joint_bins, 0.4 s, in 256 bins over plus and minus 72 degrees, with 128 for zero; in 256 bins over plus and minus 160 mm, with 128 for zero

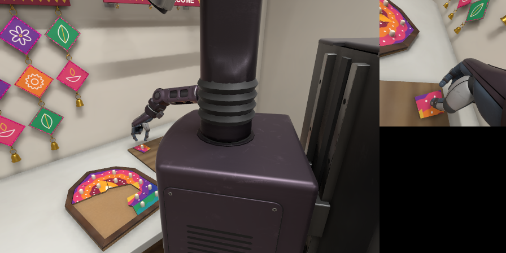R joints 64 87 -75 72 120 -48 -47, 447 -523 830, 4 2 -100, 95 31 4, 15, tips 13 20 105, 13 58 105, 6 37 62, -8 34 55, -18 33 50. Torso joints 555. Base. Camera 29 247 1255, 23 -88 -40, -97 -24 -3

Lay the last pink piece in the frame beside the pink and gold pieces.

126 130 128 122 129 131 132 46 128 128 128 128 128 128 128 128 128 128 128 128 128 128 128 128 128 128 128
